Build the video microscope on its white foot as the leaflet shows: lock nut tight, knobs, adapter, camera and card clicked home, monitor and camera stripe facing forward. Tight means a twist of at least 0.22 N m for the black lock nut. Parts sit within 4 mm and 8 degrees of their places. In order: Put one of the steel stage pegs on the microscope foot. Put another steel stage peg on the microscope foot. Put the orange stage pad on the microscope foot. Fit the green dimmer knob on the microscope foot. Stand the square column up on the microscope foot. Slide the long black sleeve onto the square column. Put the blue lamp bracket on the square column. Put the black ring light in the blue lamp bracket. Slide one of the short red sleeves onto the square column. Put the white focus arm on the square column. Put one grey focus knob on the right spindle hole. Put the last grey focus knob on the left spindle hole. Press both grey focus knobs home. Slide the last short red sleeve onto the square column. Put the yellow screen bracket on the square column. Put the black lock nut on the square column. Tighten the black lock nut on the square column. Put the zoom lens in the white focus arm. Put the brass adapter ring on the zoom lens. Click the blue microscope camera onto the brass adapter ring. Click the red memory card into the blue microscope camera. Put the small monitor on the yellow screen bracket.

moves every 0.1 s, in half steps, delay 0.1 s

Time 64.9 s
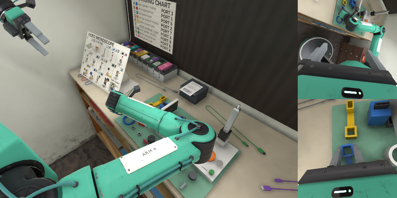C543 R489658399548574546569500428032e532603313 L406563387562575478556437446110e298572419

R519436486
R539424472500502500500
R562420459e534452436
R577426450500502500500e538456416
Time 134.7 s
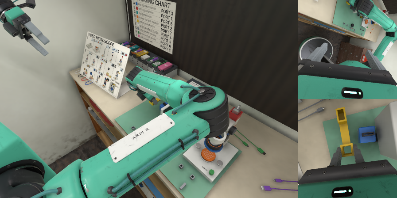C543 R506645402534591526561500420032e532569310 L406563387562575478556437446110e298572419

R591430463498514504500e522474435
R593434462499530506500e515480448
R592436460497546508500e508482463
R590434457497552508500e505482469
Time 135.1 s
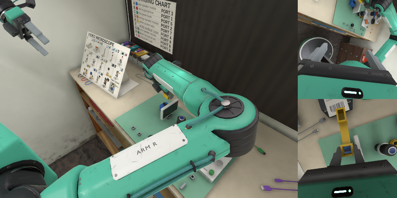C543 R526629394533592521550502413032e537563296 L406563387562575478556438446110e298572419

R588432453497554508500e503482472
R583432443499556506500
R576432434498554502500
R569432425496554500500
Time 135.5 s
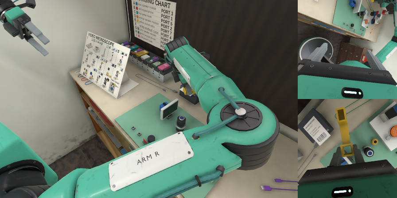C543 R545615384532595506511502401032e538559288 L406563387562575478556437446110e298572419

R564432417496556500500
R560434414496556498500
R555434412495554494500e499480466
R555434412495554492500e495474468
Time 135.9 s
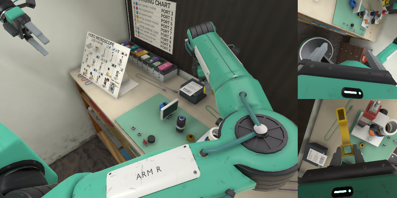C543 R560600366530595490469500405032e539556278 L406563387562575478556438446110e298572419

R555440412495554492500
R550464421495548490500
R541492433495540490500
R526514459495528492500
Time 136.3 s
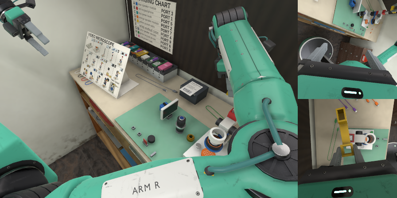C543 R571589347528593476435500424032e539552270 L406563387562575478556438446110e298572419

R510526481497518494500
R499518494
R496504498500502500500
R496496498500502500500
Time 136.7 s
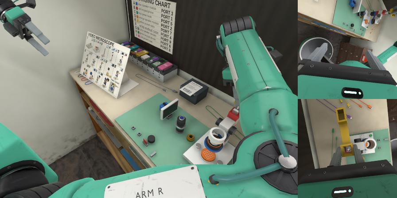C543 R575593342528591469424501435032e540554268 L407563387562575478556438446110e298572419

R498496498
hold
hold
hold
R496498500
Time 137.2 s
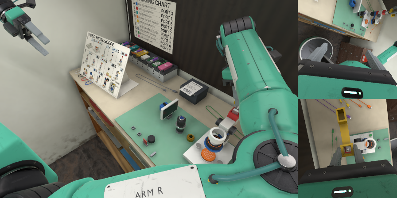C543 R575593342527591469423501436032e540554268 L406563387562575478556438446110e298572419

hold
R496498498
hold
hold
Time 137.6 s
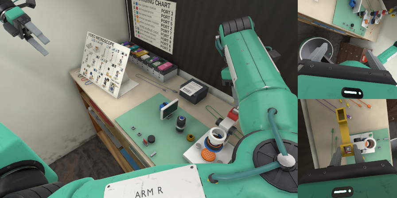C543 R575593342527591469423501436032e540554268 L406563387562575478556438446110e298572419

hold
R498508498
R500518498
R500522498
R498522498
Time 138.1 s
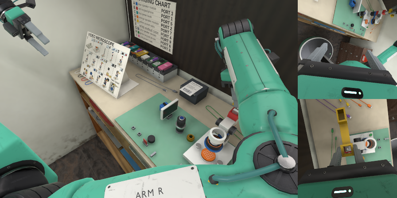C543 R575595342528591469423501436032e540555268 L406563387562575478556438446110e298572419

R498522498
R498520498
R498518498
R500514498
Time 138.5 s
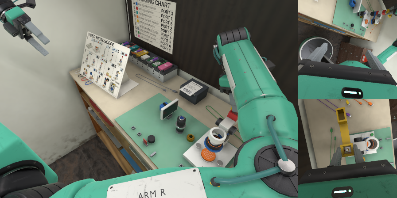C543 R575600342528591469423501436032e541557268 L406563387562575478556438446110e298572419

R500510498
R498506498
hold
hold
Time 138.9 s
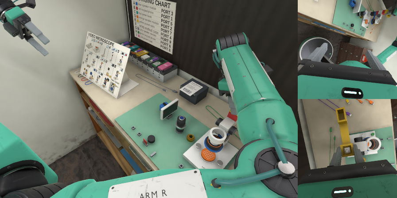C543 R575603342528591469423502436032e541559267 L406563387562575478556438446110e298572419

R498500498500500500515
hold
hold
hold
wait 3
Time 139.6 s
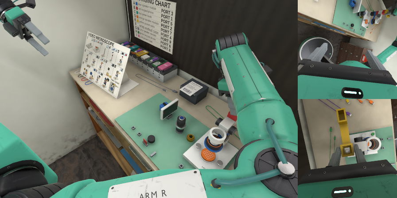C543 R575603342528591469423502436047e541559267 L406563387562575478556438446110e298572419

hold
hold
R498494500
R496490500
R491474507
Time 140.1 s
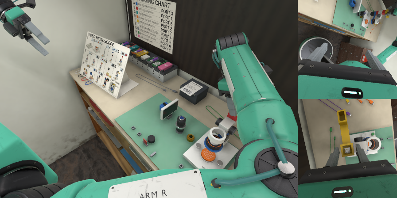C543 R575603342527591469423501436047e541559267 L406563387562575478556438446110e298572419

R481460512
R459468514e492478517
R437492512e495486511
R418520508e494484505
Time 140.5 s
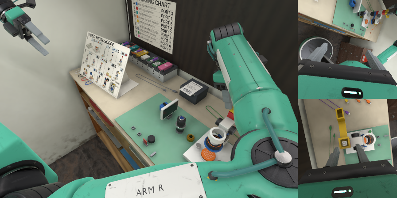C543 R569597345528591469423502436047e540555269 L406563387562575478556438446110e298572419

R404544504500498504500e494486503
R400552502501480514500e500502498
R402552504502462524500
R404554506505448530500
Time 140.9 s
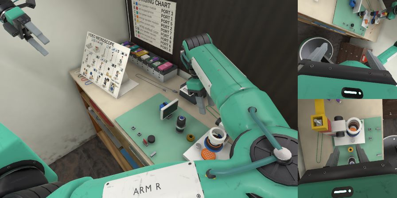C543 R548607347525593473431498428047e539553269 L406563387562575478556438446110e298572419

R404554506505440532500
R404552506507438531500
R404550508511436529500
R404552508513436527500e508526495
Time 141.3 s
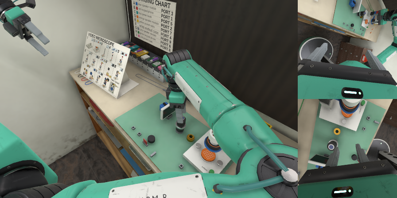C543 R527618348513598486470490405047e542560266 L406563387562575478556438446110e298572419

R404556506515438525500e508526497
R412564505514450517500e507528507
R422574504511466511500e506528519
R442584504505484508500e505528530
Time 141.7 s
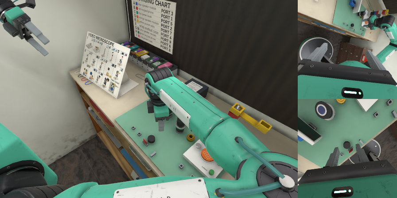C543 R507632350502600499512498401047e543565266 L406563387562575478556438446110e298572419

R462586502502494504500e503528534
R480574500
R492554499
R496528496
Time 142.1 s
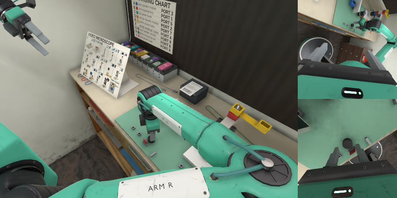C543 R500650351500600500517500401047e544571272 L406563387562575478556438446110e298572419

R498508498
hold
R500498498
hold
R500506498
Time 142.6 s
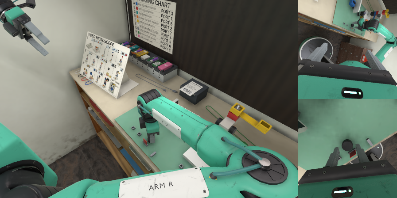C543 R500652351500600500517500401047e544573272 L406563387562575478556438446110e298572419

R500514500500502500500
R500518500
R498518500
R498516498
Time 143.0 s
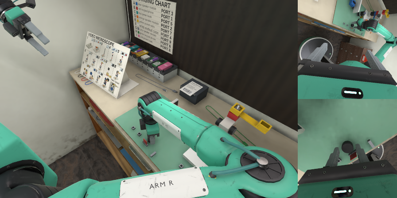C543 R500655351500600500516500401047e544574273 L406563387562575478556438446110e298572419

R500516498
R500512498
R500506498500500500460
R500500500500500500460
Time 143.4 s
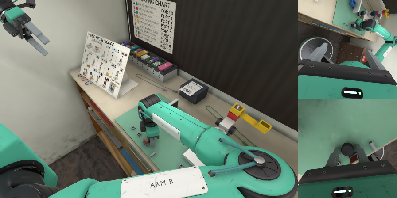C543 R500659351500600500516500401047e545576274 L406563387562575478556438446110e298572419

R498498500500500500460
R498498498500500500490
R500498498500500500490
R500498498502500500490
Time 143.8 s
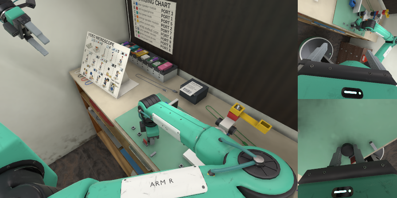C543 R500659351500600500516500401033e545576274 L406563387562575478556438446110e298572419

hold
R500492498
R500482498
R498456498500498498500e498478496
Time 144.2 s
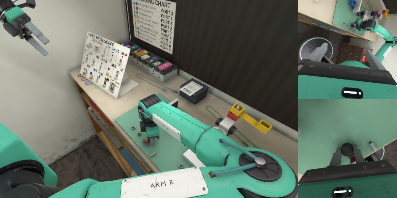C543 R500658351500600501516501401033e545576274 L406563387562575478556438446110e298572419

R500426498500494498500e495466490
R510398497498492500500e494458481
R524382496498492500500
R548388493500492500500
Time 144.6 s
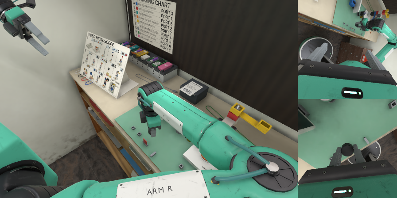C543 R502640351500600500521500402033e544569270 L406563387562575478556437446110e298572419

R573402491500490500500
R595418488500490500500
R605430487500492498500
R609436487500492498500e497494468
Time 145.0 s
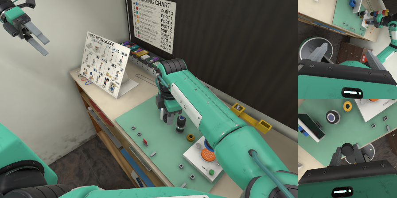C543 R519619349500600501528501404033e543566259 L406563387562575478556438446110e298572419

R611434487500490498500e496490478
R609436487500490498500e497492488
R609438487500492498500e498492498
R611436489500492498500e496486504
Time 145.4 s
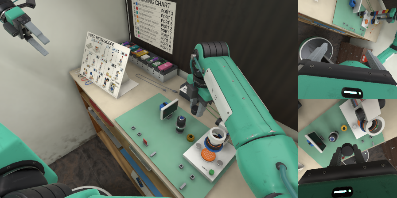C543 R544605346500600501534501406033e542565253 L406563387562575478556438446110e298572419

R607438489500492496500
R597448490500492496500
R584462491500494498500
R560484494500496498500
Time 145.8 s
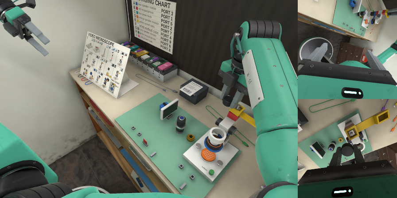C543 R567593343500600501540501408033e542562255 L406563387562575478556438446110e298572419

R536502496
R516506498500498498500
hold
R498498498
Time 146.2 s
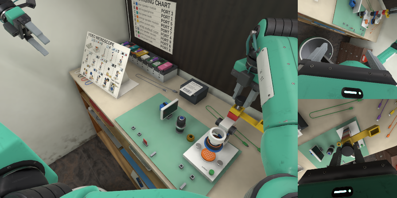C543 R574593342500600501542501409033e542562257 L407563387562575478556438446110e298572419

hold
hold
R500502500502500498500
R502508500
R500508498
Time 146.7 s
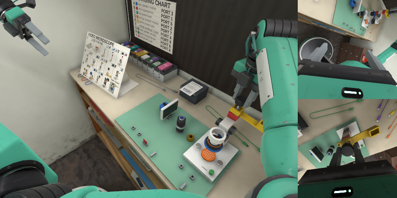C543 R574594342501600502542501409033e542562257 L406563387562575478556438446110e298572419

R498508498
R498508500
R498508500
R498508498
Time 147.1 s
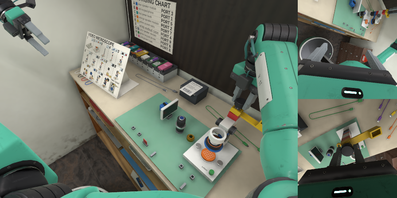C543 R575596343501600502542501409033e542563257 L406563387562575478556438446110e298572419

R498506498502508500504
R498502498502544500500
R498500498502584500500e498490504
R500500500502602502500
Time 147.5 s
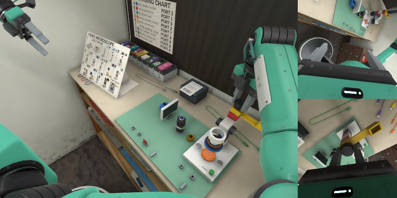C543 R574598342501600502520501402033e542564256 L406563387562575478556438446110e298572419

R500500500502606502500
R500500498502604500500
R498500498502606500500
R500500498502604502500e498492504
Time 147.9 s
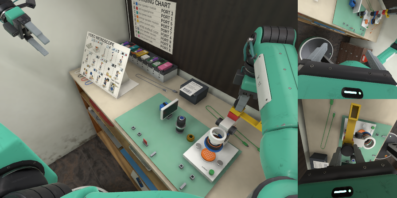C543 R575598342501600501443501418033e542562256 L406563387562575478556438446110e298572419

R500498500502606502500
R498498500502604500500
R498498500500596500500
R500498498500560500500
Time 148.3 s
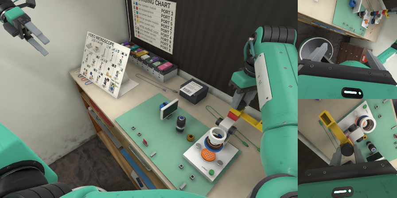C543 R575598342501600500401501484033e542561257 L406563387562575478556438446110e298572419

hold
hold
hold
R498498498500452498510e498492504
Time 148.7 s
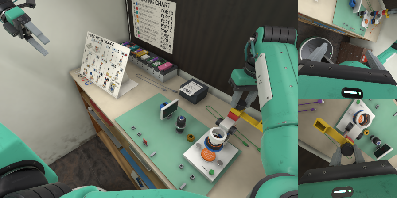C543 R575598342500600500400500501033e542561257 L406563387562575478556438446110e298572419

R500498500498404498500
R500498500498388498500
R498498498500386498500
R498498498500384498500
